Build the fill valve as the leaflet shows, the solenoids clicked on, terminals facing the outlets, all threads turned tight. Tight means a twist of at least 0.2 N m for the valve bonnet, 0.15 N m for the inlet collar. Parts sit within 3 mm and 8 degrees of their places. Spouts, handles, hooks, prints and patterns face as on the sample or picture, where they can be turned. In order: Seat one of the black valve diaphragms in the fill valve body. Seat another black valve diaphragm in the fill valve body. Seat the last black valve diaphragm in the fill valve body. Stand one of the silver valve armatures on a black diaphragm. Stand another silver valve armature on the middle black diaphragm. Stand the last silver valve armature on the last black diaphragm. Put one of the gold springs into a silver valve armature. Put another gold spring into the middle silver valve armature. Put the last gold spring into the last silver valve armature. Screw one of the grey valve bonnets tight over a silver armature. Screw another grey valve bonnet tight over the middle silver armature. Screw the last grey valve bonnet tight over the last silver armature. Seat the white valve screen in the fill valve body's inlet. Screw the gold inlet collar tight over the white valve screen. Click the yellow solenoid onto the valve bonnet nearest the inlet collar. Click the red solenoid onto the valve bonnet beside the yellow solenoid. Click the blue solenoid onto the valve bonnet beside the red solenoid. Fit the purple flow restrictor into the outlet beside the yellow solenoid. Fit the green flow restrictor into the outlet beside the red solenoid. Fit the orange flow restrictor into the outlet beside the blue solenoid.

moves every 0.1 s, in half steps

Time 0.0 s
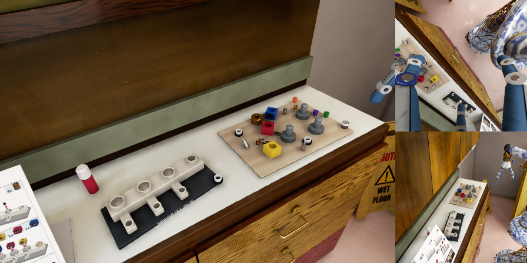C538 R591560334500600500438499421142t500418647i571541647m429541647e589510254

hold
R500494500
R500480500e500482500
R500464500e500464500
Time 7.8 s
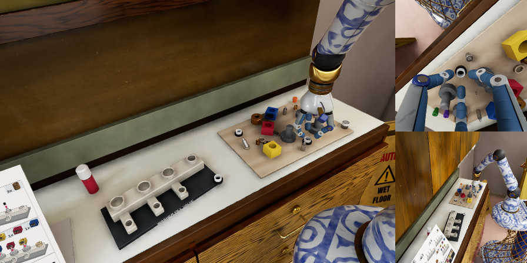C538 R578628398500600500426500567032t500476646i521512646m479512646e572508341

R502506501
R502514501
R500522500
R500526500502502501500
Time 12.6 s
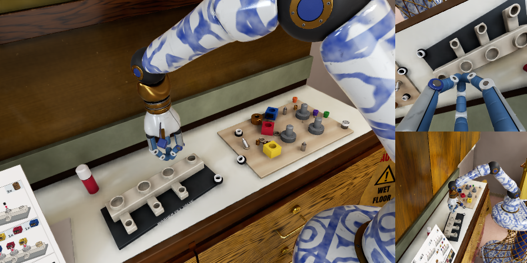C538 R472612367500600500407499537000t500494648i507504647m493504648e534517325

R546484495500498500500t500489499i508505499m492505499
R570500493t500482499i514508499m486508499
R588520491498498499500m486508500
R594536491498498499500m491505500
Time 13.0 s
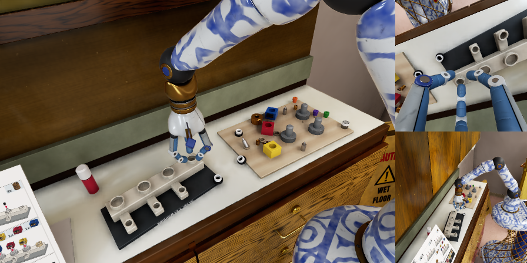C538 R489614365499600500407499536028t500477647i519511646m481511647e543510323

R590544492
R572550494501498498500
R553552495
R527546497
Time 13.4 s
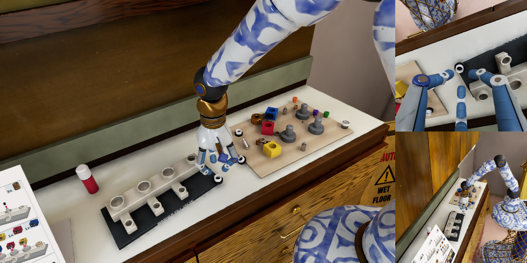C538 R503625364499600500406499535033t500476647i521513646m479513646e548507323

R509534499
R502516501500498500500
R500504500
hold
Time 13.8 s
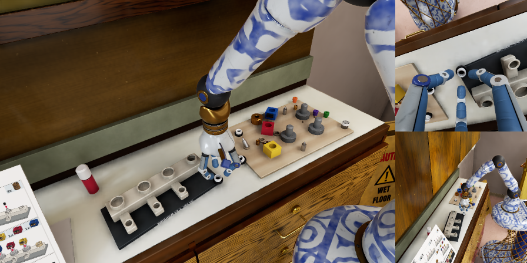C538 R503628364499600500406499534033t500476647i521513646m479513646e547508325

R500500500
hold
R500506500
R499514502
R497522501498502499500
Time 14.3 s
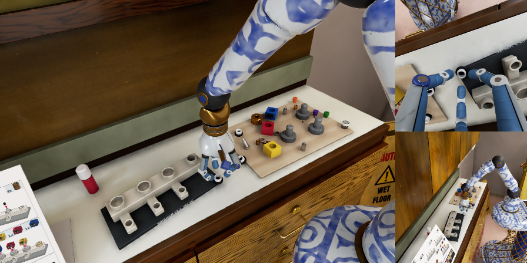C538 R503629364500600500406500534033t500476647i521513646m479513646e546509325

R497526501
R500524500
R500518500t500503500i498498500m502498500
Rt500505500i496497500m504497500
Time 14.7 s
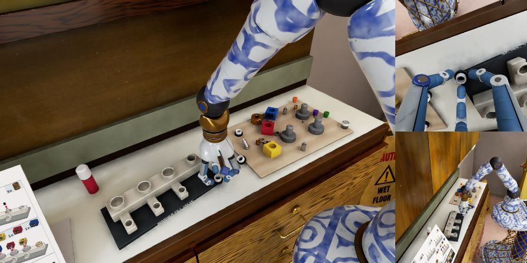C538 R503635364500600499406500535032t500476647i521512646m479512646e543512328

Rt500505500
Rt500505500i496498500m504498500
Rt500505500i496498500m504498500
Rt500505500i496498500m504498500
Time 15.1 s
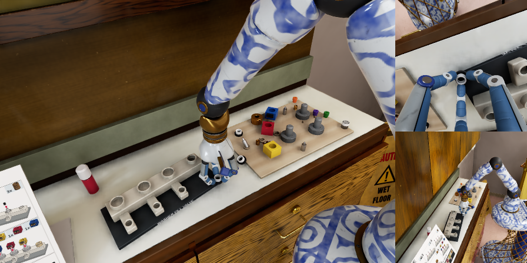C538 R503635364500600499406500535021t500482647i516509646m484509647e543512328

Rt500505500i496498500m504497500
Rt500502499i498499499m502498499
R500490500t500505497i493495496m508495496
R500478500500498500500t500507496i490494494m510494494
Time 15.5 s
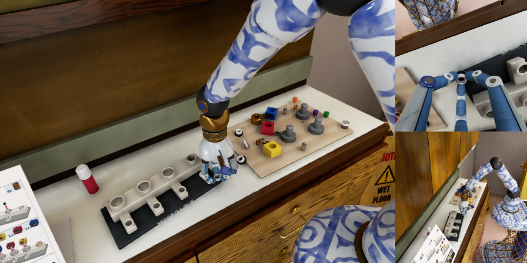C538 R503633364500600499406500535017t500484647i514508646m485508647e543511327

R500458500t500509496i489493494m512494494
R497442501t500510496i489493494m512493494
R489442502t500511495i488493494m513493493
R472450501500502500500i487492493m514492493
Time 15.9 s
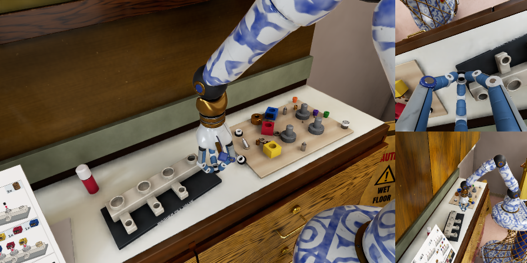C538 R501622364499600500406500534016t500485646i514508646m486508646e548507324

R446464504
R423478507
R408490508
R402498507500502500500
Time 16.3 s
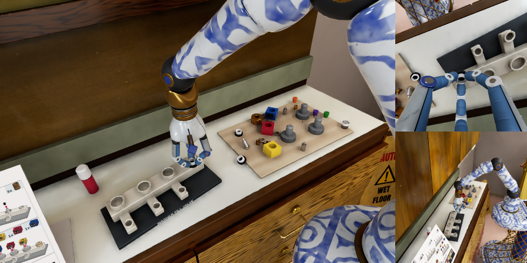C538 R484617366500600499406500535015t500485646i514508646m486508646e541511325

R408502508
R421508506
R446512504
R470512502
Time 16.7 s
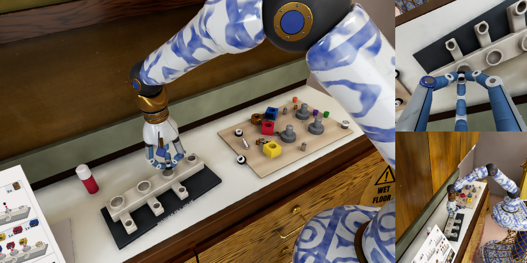C538 R469619367501600499407501536015t500485646i514508646m486508646e531521327

R487508502
hold
hold
hold
R501508498
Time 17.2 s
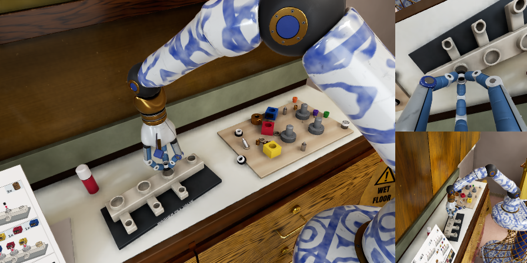C538 R468620367500600499407500536015t500485646i514508646m486508646e529522328

R501516498
R502520501
R502520501
R500518500
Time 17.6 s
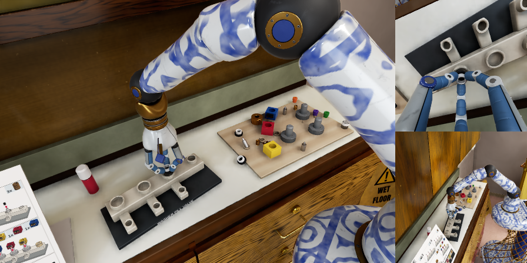C538 R468624367500600499407500536015t500485646i514508646m486508646e528523328

R501514498
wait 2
R500502500
hold
Rt500508496i490494495m510494494
Rt500503499i496498499m504498499
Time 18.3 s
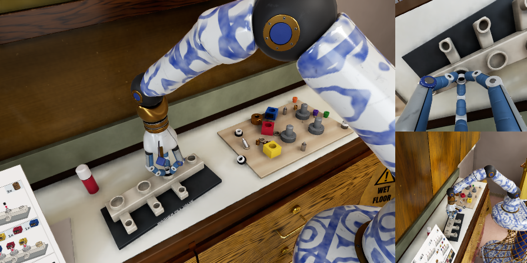C538 R468626367500600500407500536015t500485646i514508646m486508646e528524329

Rt500499500i501500500m499500500
Rt500499500i501501500m499501500
Rt500498500i502501500m499501500
R500494500t500497500i502501500m498501500
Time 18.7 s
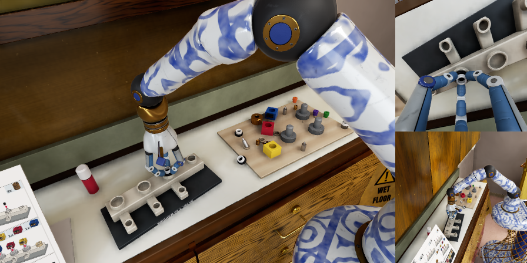C538 R468626367500600500407500536019t500484646i515509646m484509647e528524329

R500488500i502501500
R500484500i501500500
R499484502t500498500
R499488502
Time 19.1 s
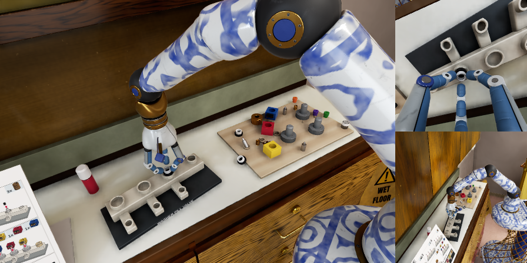C538 R468623367500600500407500536024t500480646i517510646m483510647e529523328

R500496500
hold
Rt500503500i498499500m503498499
Rt500505500i496498500m505497499
Rm505497500
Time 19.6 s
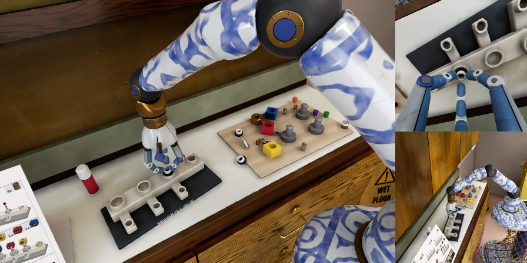C538 R468622367500600500407500536020t500482647i516509646m485509646e529523328

Rt500505500i496498500m504498500
Rt500505500i496498500m504498500
Rt500501500i499500500m501499500
Rt500508496i490494494m511494494
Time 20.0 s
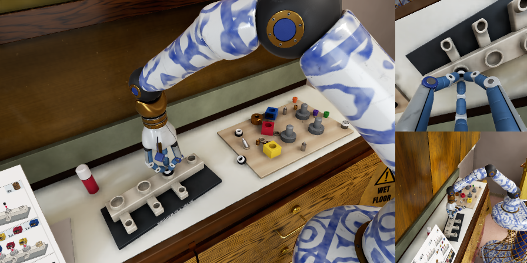C538 R468623367500600500407500536010t500488647i512507647m489506647e529523328

Rt500501500i498499500m501499500
Rt500506497i493495496m507496496
Rt500511494i486492491m514492490
Rt500498502i502501502m498501502
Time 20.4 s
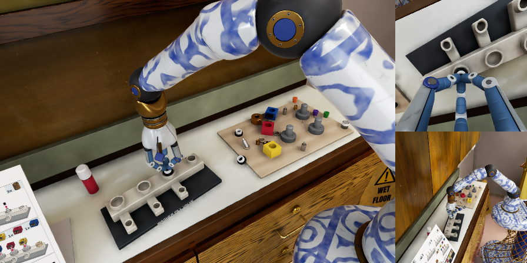C538 R468623367500600500407500536000t500492644i506503644m494503644e529523328

R500504500t500499501i500501501m500500501
R500508500
R500510500t500499501i502501501m498501501
R500512500t500498501m497502501
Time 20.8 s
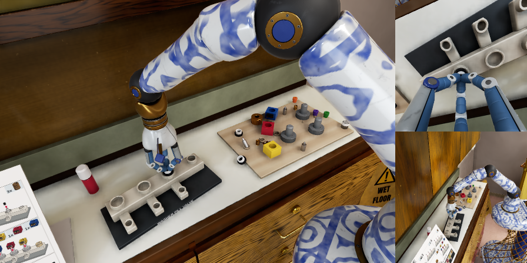C538 R468624367500600500407500536001t500490646i507504645m493504645e528523328

R500514500i503502502
R500514500t500498501i504502503m496503502
Rt500498501i504503503
Ri505503503m496503503
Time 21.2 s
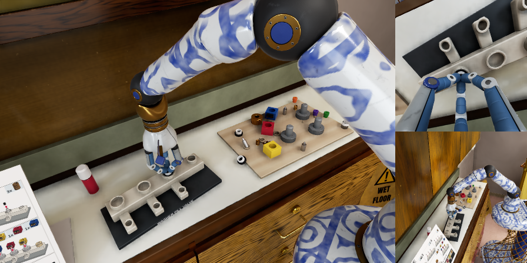C538 R468625367500600500407500536002t500490646i507504645m493504645e528524329

Rt500497501m495503503
Ri506504503m495504503
Rt500494501i509505503m492506503
R500506500t500488501i515509503m485509503
R500502500t500487501i518510504m482510503
R500494500t500494500i519511504m481511504
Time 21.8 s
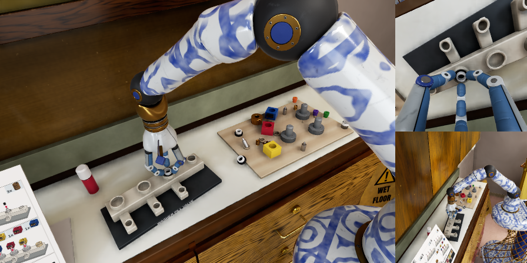C538 R468625367500600500407500536029t500477647i520512648m481511647e528523329

R500488500t500500499i506503501m493504501
R502478501t500503499i497498499m503498499
R508474503501498498500t500498500i497498499m503498499
R527470508502490494500t500497500i498499499m502499499
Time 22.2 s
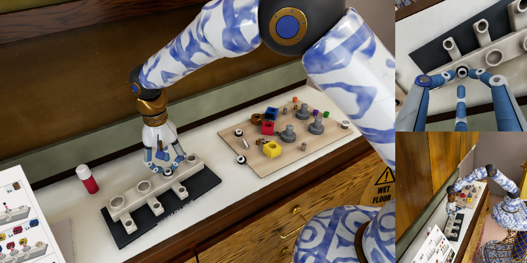C538 R469621367500600500406500535031t500479647i521512648m479512647e529522328

R550470514504484489500i500500499
R573478522504476482500
R587490525504468478500
R591498526502464475500
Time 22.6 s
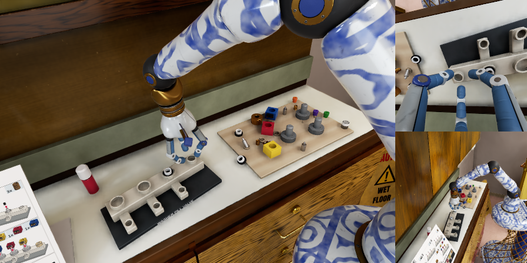C538 R486616372513599504402512514033t500476647i521512647m479512647e535517327

R591504526501464473500
R591508526500464470500
R591512526497464471500
R591518526497466473500
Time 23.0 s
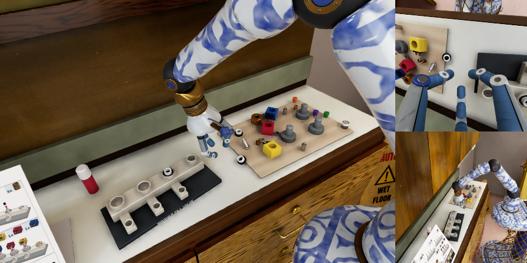C538 R507618378531595509406532488033t500476647i521512647m479512647e539515328

R582526525496472475500
R562536518499480480500e489512507
R539544510498488487500e481516506
R518540504
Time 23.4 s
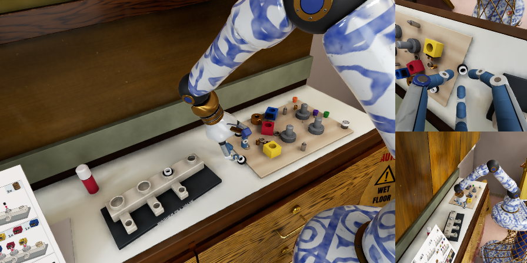C538 R518625381540591512413542475033t500476647i521512647m479512647e537516330

R506530502501498498500
R500516500
hold
R500500500
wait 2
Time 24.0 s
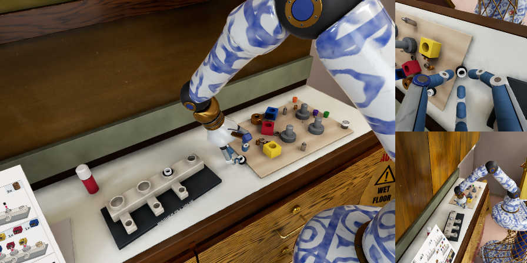C538 R519630382541590513413543474033t500476647i521512647m479512647e536518331

R502506501
R504514501
R509522505
R511526506
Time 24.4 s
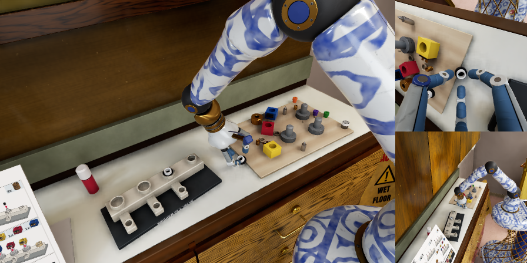C538 R520632382541590513413543474033t500476647i521512647m479512647e535519332

R509522503
R508516501t500503500i497498500m503498500
Rt500505500i495497500m505497500
Rt500505500
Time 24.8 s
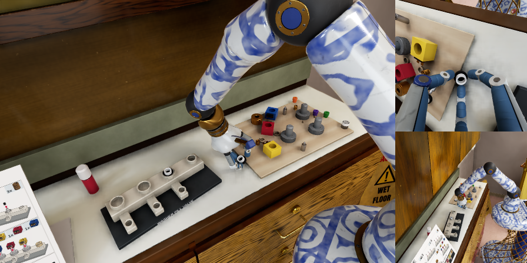C538 R521636383541590513413543474028t500478647i519511647m481511647e534521333

Rt500505500i495497500m505497500
R500500500t500505500i495497500m505497500
Rt500505500i495497500m505497500
Rt500501500i498499499m502499499
